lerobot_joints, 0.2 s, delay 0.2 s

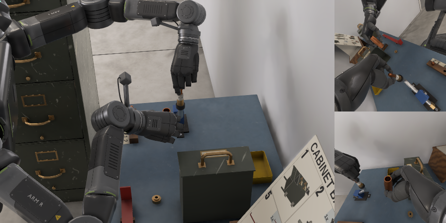R joints 73 46 -61 128 -139 73 -68, 495 -61 229, 23 68 -70, 95 -32 0, 20, tips 16 29 124, 21 64 126, 4 64 125, -12 59 122, -28 61 110. L joints 101 25 -87 57 127 -89 -78, 560 105 208, 0 0 -100, 37 93 0, 5, tips 14 -33 125, 16 -60 125, 7 -45 63, -10 -43 56, -22 -42 51. Torso joints 228. Base. Camera 355 -1179 1185, 10 77 -63, 99 -15 -3
{"right_j1.pos": 72.8, "right_j2.pos": 45.6, "right_j3.pos": -60.7, "right_j4.pos": 128.4, "right_j5.pos": -139.1, "right_j6.pos": 73.2, "right_j7.pos": -68.4, "right_grip.pos": 21, "right_thumb_x.pos": 15.5, "right_thumb_y.pos": 29.2, "right_thumb_z.pos": 124.4, "right_index_x.pos": 21.2, "right_index_y.pos": 64.3, "right_index_z.pos": 125.7, "right_middle_x.pos": 4.3, "right_middle_y.pos": 63.9, "right_middle_z.pos": 125.1, "right_ring_x.pos": -12.4, "right_ring_y.pos": 58.6, "right_ring_z.pos": 121.8, "right_little_x.pos": -27.7, "right_little_y.pos": 61.0, "right_little_z.pos": 109.5, "left_j1.pos": 100.6, "left_j2.pos": 24.6, "left_j3.pos": -86.6, "left_j4.pos": 56.8, "left_j5.pos": 126.6, "left_j6.pos": -88.9, "left_j7.pos": -77.6, "left_grip.pos": 5, "left_thumb_x.pos": 14.5, "left_thumb_y.pos": -32.6, "left_thumb_z.pos": 124.7, "left_index_x.pos": 16.0, "left_index_y.pos": -59.7, "left_index_z.pos": 125.2, "left_middle_x.pos": 6.7, "left_middle_y.pos": -45.1, "left_middle_z.pos": 63.0, "left_ring_x.pos": -10.0, "left_ring_y.pos": -43.2, "left_ring_z.pos": 55.7, "left_little_x.pos": -21.8, "left_little_y.pos": -41.6, "left_little_z.pos": 50.8, "t1.pos": 227.7, "forward.pos": 0.0, "left.pos": 0.0, "turn_left.pos": 0.0}

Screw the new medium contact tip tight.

{"right_j1.pos": 72.7, "right_j2.pos": 45.6, "right_j3.pos": -60.7, "right_j4.pos": 128.4, "right_j5.pos": -139.1, "right_j6.pos": 73.1, "right_j7.pos": -68.5, "right_grip.pos": 5, "right_thumb_x.pos": 16.9, "right_thumb_y.pos": 44.6, "right_thumb_z.pos": 120.2, "right_index_x.pos": 20.4, "right_index_y.pos": 53.3, "right_index_z.pos": 122.6, "right_middle_x.pos": 5.0, "right_middle_y.pos": 58.9, "right_middle_z.pos": 123.2, "right_ring_x.pos": -12.4, "right_ring_y.pos": 58.6, "right_ring_z.pos": 121.8, "right_little_x.pos": -27.7, "right_little_y.pos": 60.9, "right_little_z.pos": 109.5, "left_j1.pos": 107.9, "left_j2.pos": 38.6, "left_j3.pos": -97.5, "left_j4.pos": 85.3, "left_j5.pos": 112.5, "left_j6.pos": -55.8, "left_j7.pos": -22.6, "left_grip.pos": 11, "left_thumb_x.pos": 14.5, "left_thumb_y.pos": -28.8, "left_thumb_z.pos": 123.6, "left_index_x.pos": 15.0, "left_index_y.pos": -63.3, "left_index_z.pos": 125.2, "left_middle_x.pos": 6.7, "left_middle_y.pos": -44.1, "left_middle_z.pos": 67.0, "left_ring_x.pos": -10.0, "left_ring_y.pos": -41.7, "left_ring_z.pos": 59.7, "left_little_x.pos": -21.3, "left_little_y.pos": -40.1, "left_little_z.pos": 53.8, "t1.pos": 228.5, "forward.pos": 0.1, "left.pos": 0.0, "turn_left.pos": 0.0}
